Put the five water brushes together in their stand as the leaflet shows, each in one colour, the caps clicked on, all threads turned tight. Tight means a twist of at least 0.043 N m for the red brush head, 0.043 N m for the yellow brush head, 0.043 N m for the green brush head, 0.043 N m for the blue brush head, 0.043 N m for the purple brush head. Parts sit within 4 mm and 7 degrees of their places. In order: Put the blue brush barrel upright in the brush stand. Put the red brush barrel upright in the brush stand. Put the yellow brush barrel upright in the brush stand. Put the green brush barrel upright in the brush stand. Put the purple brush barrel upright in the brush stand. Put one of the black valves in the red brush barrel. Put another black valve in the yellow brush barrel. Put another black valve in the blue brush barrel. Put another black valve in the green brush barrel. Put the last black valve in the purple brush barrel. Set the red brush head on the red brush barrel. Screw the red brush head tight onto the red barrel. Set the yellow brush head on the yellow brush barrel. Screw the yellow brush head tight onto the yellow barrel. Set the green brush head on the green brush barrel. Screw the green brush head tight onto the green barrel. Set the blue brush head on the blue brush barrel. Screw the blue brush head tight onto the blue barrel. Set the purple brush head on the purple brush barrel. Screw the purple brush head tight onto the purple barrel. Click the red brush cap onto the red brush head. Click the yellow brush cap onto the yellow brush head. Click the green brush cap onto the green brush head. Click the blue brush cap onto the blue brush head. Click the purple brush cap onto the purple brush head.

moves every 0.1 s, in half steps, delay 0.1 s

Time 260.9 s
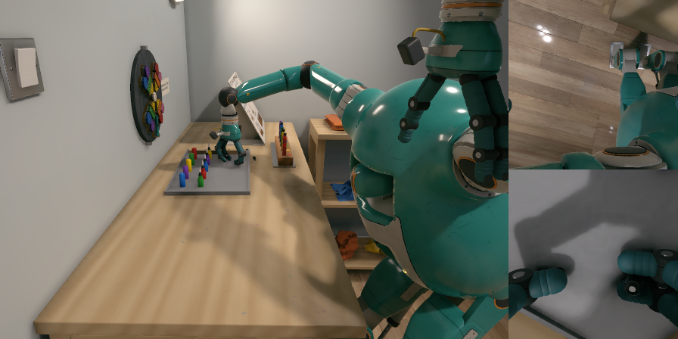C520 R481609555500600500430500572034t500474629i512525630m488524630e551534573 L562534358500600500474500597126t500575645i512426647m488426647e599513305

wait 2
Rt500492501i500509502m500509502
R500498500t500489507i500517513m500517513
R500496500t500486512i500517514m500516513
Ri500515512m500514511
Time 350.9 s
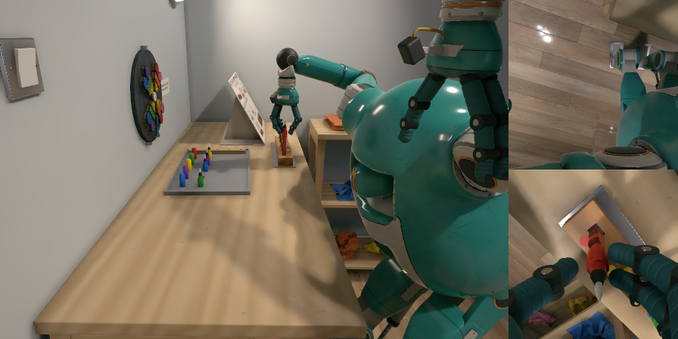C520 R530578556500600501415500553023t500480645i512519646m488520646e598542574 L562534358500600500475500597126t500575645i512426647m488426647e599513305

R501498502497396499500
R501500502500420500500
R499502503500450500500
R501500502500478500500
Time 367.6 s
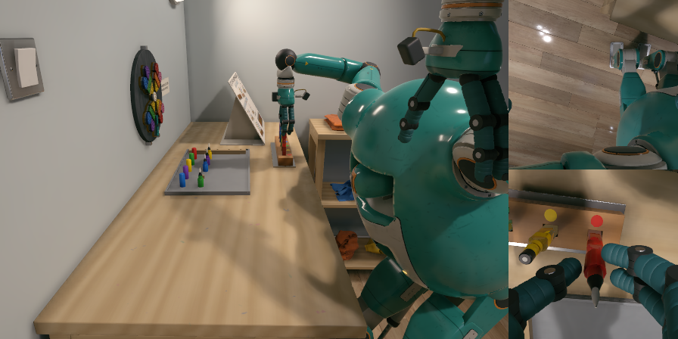C520 R529579557501600499517499401020t500482645i512516646m488521647e600535573 L562534358500600500474500597126t500575645i512426647m488426647e599513305

R500498500
R500488500t500499500
R500476500
R500458500
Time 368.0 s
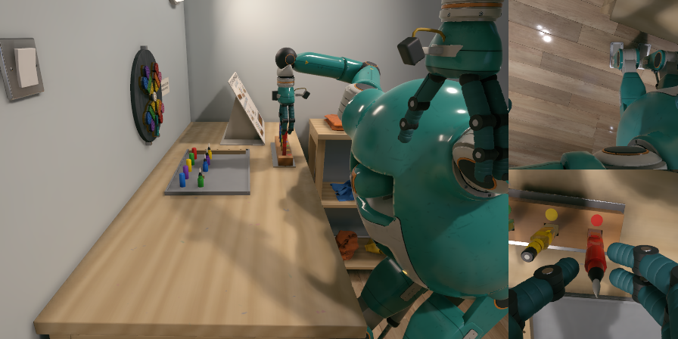C520 R529577557500600500517499401023t500480645i512519646m488520647e600534573 L562534358500600500474500597126t500575645i512426647m488426647e599513305

R497446499500498500500
R489442500500478500500
R479446501500456500500
R465464504499446498500
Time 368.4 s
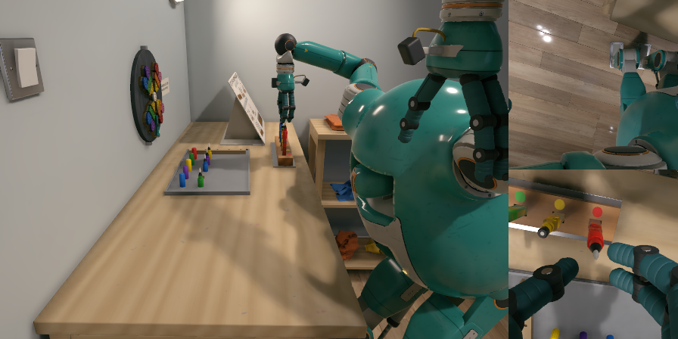C520 R527566557500600500528500404023t500480645i512519646m488520647e597532573 L562534358500600500474500597126t500575645i512426647m488426647e599513305

R455484505499444498500
R453498506497444499500
R455506505498444501500
R457510505500444500500
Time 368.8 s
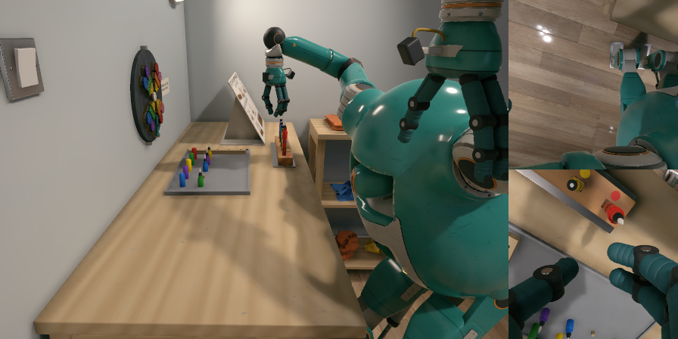C520 R518562558501600499564498423023t500480645i512519646m488520647e586531576 L562534358500600500474500597126t500575645i512426647m488426647e599513305

R457514505500442500500
R459514504500442500500
R463516504500444500500
R465516504500444500500e472496499
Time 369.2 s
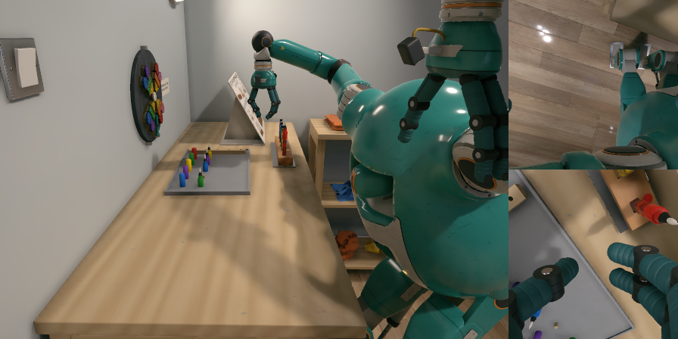C520 R509565559502600500590498457023t500480645i512519646m488520647e577532577 L562534358500600500474500597126t500575645i512426647m488426647e599513305

R465516504500444500500
R465516504500444500500
R465518504499444498500
R467518503499444498500
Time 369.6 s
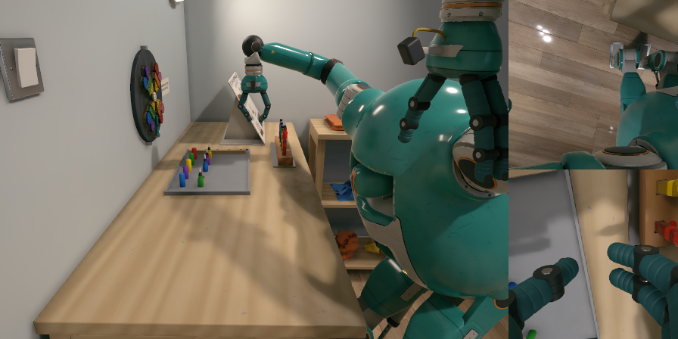C520 R502569560502600500600498498023t500480645i512519646m488520647e571532576 L562534358500600500474500597126t500575645i512426647m488426647e599513305

R467518503500444500500
R468516505500442500500
R468516505500442500500
R467518503500444500500
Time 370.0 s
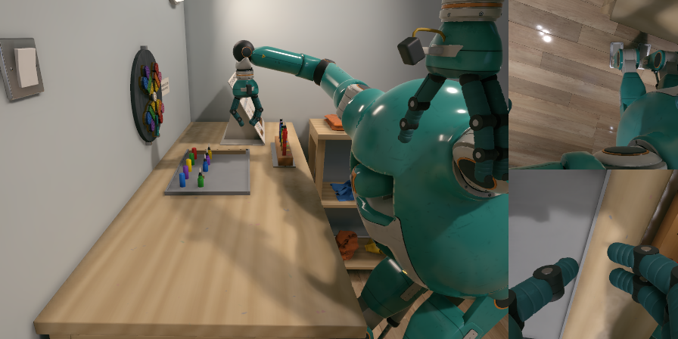C520 R495572561503600502592497539023t500480645i512519646m488520647e564532576 L562534358500600500474500597126t500575645i512426647m488426647e599513305

R465516504500444500500e476490493
R466516506500444500500
R465516504500444500500
R465514504500444500500
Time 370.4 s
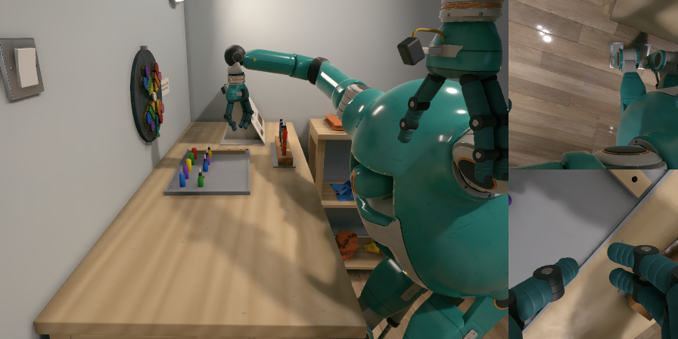C520 R487576562502600503568496573023t500480645i512519646m488520647e559531575 L562534358500600500474500597126t500575645i512426647m488426647e599514305

R465512504500442500500
R463512504500442500500
R462512505500444500500
R459512504500444500500
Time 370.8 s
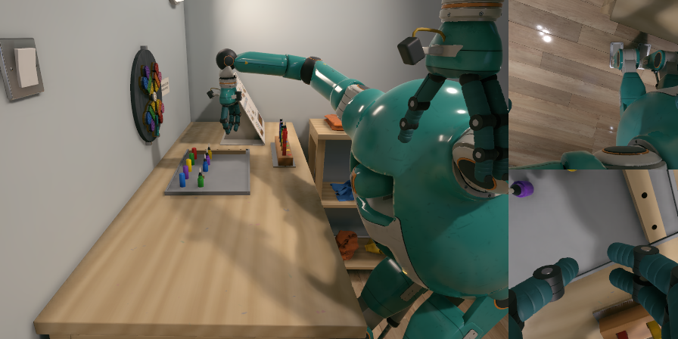C520 R479579563501600504531496595023t500480645i512519646m488520647e553530573 L562534358500600500474500597126t500575645i512426647m488426647e599513305

R457510505500444500500
R455510505500444500500
R455512505501442502500
R453516506501442502500
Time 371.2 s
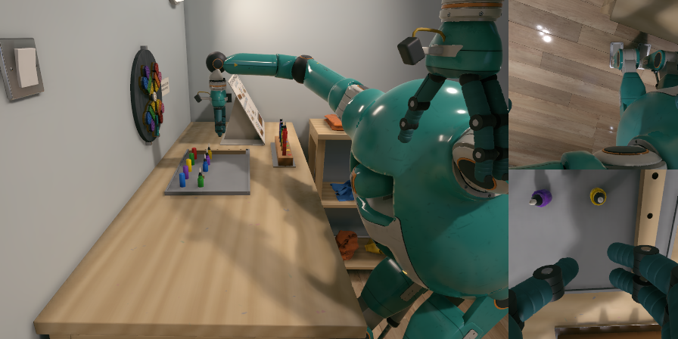C520 R470581564500600504490496599023t500480645i512519646m488520647e545529570 L562534358500600500474500597126t500575645i512426647m488426647e599513305

R453520506502444499500
R463532504502452499500
R475542502501464502500
R488540502501480502500
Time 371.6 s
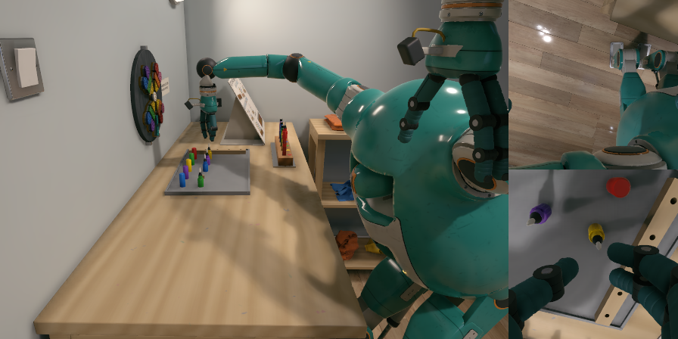C520 R461587565498600505454495589023t500480645i512519646m488520647e537527566 L562534358500600500474500597126t500575645i512426647m488426647e599513305

R498532501
R502518499
hold
hold
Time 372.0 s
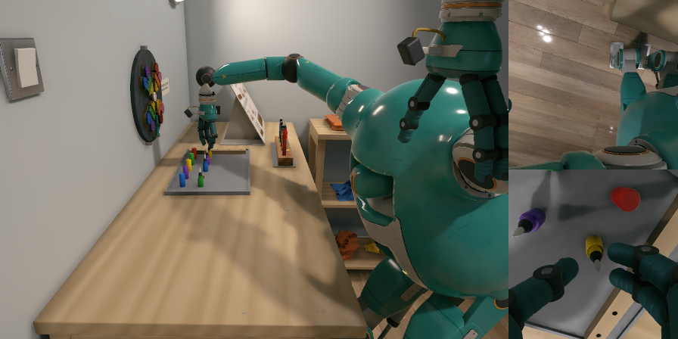C520 R460592565497600505449494586023t500480645i512519646m488520647e536528565 L562534358500600500474500597126t500575645i512426647m488426647e599513305

Rt500496500i500504501m500503500
R500502500497500499500
R500504500i500503500m500502500
R500508500t500499500
R500510500
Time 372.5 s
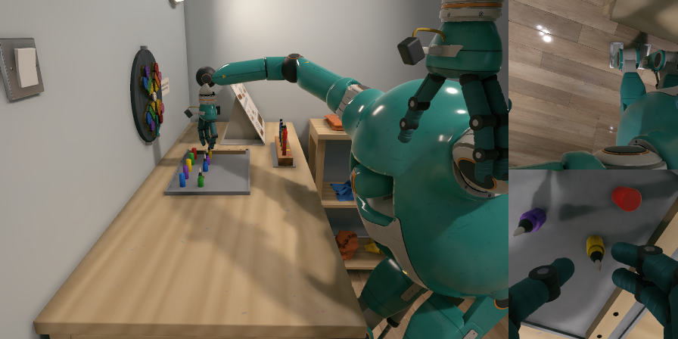C520 R460593565498600504449495586029t500476645i512522647m488523647e536528565 L562534358500600500474500597126t500575645i512426647m488426647e599513305

R500510500
R500512500
R500512500
R500510500
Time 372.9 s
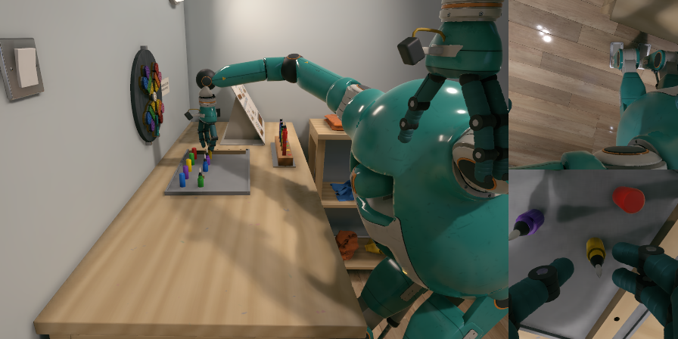C520 R460595566498600504449495586030t500476645i512523646m488523647e536528565 L562534358500600500474500597126t500575645i512426647m488426647e599513305

R499510498
R499512498
R500512500
R501512502
